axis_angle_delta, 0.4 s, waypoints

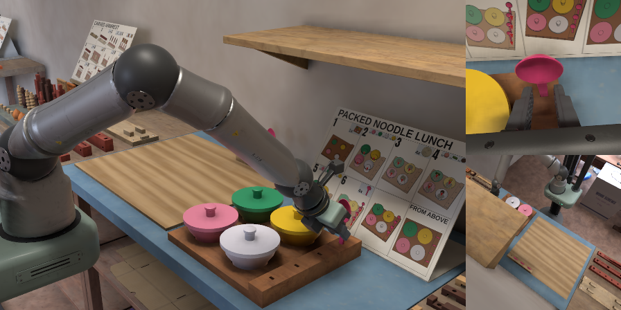R 566 -362 75, 65 0 -76, 1 -100 0, 24. Base. Camera -238 -1023 650, 57 74 -36, 79 -62 -2

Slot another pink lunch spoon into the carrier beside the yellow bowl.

position: -2.9 4.9 4.9; rotation: -0.04 0.97 0.23 0.2
base: 0.0 0.1 0.0
